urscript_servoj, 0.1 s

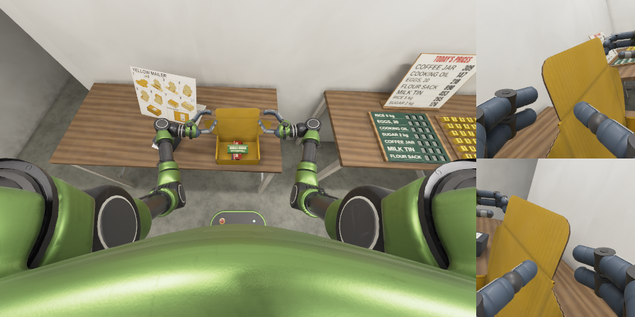R joints 16 13 78 77 -108 -24, 602 -127 266, 57 82 6, 74 -54 41, 34, tips 0 -26 145, 12 25 146, -12 25 147. L joints 17 13 77 77 -109 -25, 603 133 265, 57 -82 6, -73 -54 -41, 34, tips 0 26 145, 12 -25 146, -12 -25 146. Torso joints 708. Base. Head 0 66. Camera 93 0 910, 41 0 -91, 0 -100 0
servoj([0.2781, 0.2244, 1.3683, 1.3455, -1.8845, -0.4160]) # right
rq_move(187) # right
set_thumb([0.000, -0.026, 0.145]) # right
set_index([0.012, 0.025, 0.146]) # right
set_middle([-0.012, 0.025, 0.147]) # right
servoj([0.2906, 0.2320, 1.3523, 1.3453, -1.8943, -0.4373]) # left
rq_move(186) # left
set_thumb([0.000, 0.026, 0.145]) # left
set_index([0.012, -0.025, 0.146]) # left
set_middle([-0.012, -0.025, 0.146]) # left
set_torso([0.708])
set_base([0.000, 0.000, 0.0000])
set_head([0.0007, 1.1516])

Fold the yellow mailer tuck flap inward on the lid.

servoj([0.1939, 0.2539, 1.3653, 1.2784, -1.8517, -0.4599]) # right
rq_move(188) # right
set_index([0.012, 0.024, 0.146]) # right
set_middle([-0.012, 0.024, 0.146]) # right
servoj([0.2110, 0.2675, 1.3454, 1.2790, -1.8766, -0.4747]) # left
rq_move(187) # left
set_thumb([0.000, 0.025, 0.145]) # left
set_index([0.012, -0.024, 0.146]) # left
set_middle([-0.012, -0.024, 0.146]) # left
set_base([0.000, 0.000, -0.0002])
